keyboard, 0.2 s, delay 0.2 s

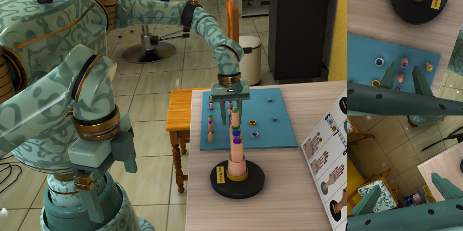R -145 419 464, 0 100 0, 36 0 93, 110. L 114 631 967, 0 99 -17, -100 2 9, 35. Base. Camera 1463, -6 52 85, 99 11 0

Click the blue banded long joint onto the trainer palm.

L> f17
